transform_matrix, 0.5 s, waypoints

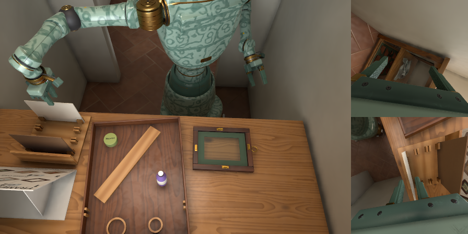R 208 -705 990, 1 -2 -100, 89 -46 2, 29. L 295 265 704, 82 2 -57, 57 2 82, 110. Base. Camera 916 -476 1800, -47 19 -86, 39 92 -1
right matrix: 0.464 0.886 0.007 0.208 0.886 -0.464 -0.024 -0.705 -0.018 0.018 -1.000 0.990; gripper: 0.029
left matrix: -0.026 0.568 0.822 0.295 1.000 0.020 0.018 0.265 -0.007 0.823 -0.569 0.704; gripper: 0.110
base: 0.000 0.000 0.000

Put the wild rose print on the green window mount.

right matrix: 0.464 0.886 -0.004 0.208 0.886 -0.464 -0.006 -0.705 -0.007 -0.001 -1.000 0.950
left matrix: -0.026 0.568 0.822 0.295 1.000 0.020 0.018 0.265 -0.007 0.822 -0.569 0.704
